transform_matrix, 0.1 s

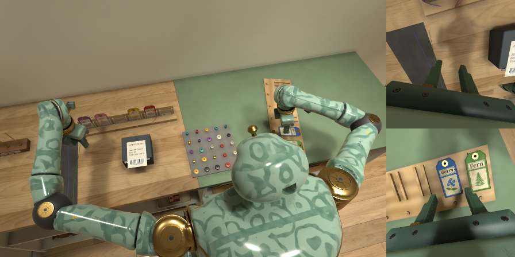R 447 -338 69, -11 -29 -95, -95 32 1, 59. L 529 511 145, 0 -1 -100, -48 -88 0, 36. Base. Camera 28 222 964, 48 -15 -86, -26 -97 2
right matrix: -0.301 -0.948 -0.107 0.447 -0.902 0.320 -0.292 -0.338 0.310 0.008 -0.951 0.069; gripper: 0.059
left matrix: 0.879 -0.477 0.004 0.529 -0.477 -0.879 -0.007 0.511 0.007 0.004 -1.000 0.145; gripper: 0.036
base: 0.000 0.000 0.000

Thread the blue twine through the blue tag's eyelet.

right matrix: -0.301 -0.948 -0.106 0.447 -0.901 0.319 -0.292 -0.338 0.311 0.008 -0.950 0.069
left matrix: 0.970 -0.241 -0.003 0.499 -0.241 -0.970 -0.002 0.563 -0.002 0.002 -1.000 0.143; gripper: 0.039
